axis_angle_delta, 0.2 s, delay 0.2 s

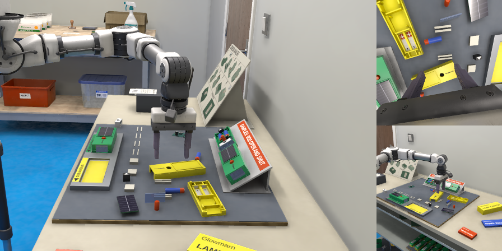R 723 -185 915, -1 1 -100, -99 -13 1, 68. Base. Camera 695 -1172 1346, 6 94 -33, 100 -5 5

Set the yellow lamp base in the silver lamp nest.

position: 7.0 -8.4 -0.8; rotation: -0.08 -0.31 0.95 2.2
